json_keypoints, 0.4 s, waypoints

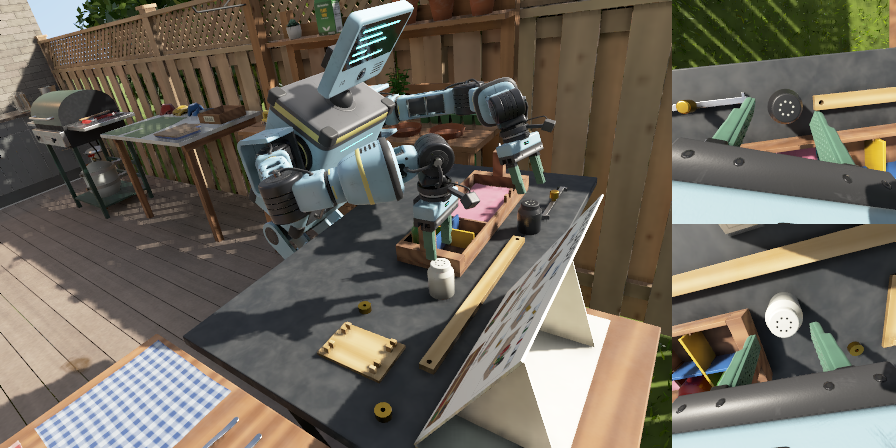R 593 -292 926, 0 0 -100, 0 -100 0, 60. L 675 56 931, 35 -11 -93, -32 -95 -1, 67. Base. Camera 966 -983 1425, -61 64 -47, 77 62 -17
{"right": {"points": [592.4, -291.8, 1046.0, 592.6, -251.4, 926.1, 592.9, -331.9, 926.0]}, "left": {"points": [633.1, 69.6, 1043.1, 661.4, 15.4, 931.2, 688.8, 97.6, 931.8]}, "base": [0.0, 0.0, 0.000]}

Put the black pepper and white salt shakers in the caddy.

{"right": {"points": [592.1, -291.6, 1042.9, 592.6, -251.6, 922.8, 592.8, -332.1, 923.0]}, "left": {"points": [632.3, 69.0, 1040.1, 661.0, 14.6, 928.3, 688.3, 96.9, 928.9]}, "base": [-0.1, 0.0, 0.000]}
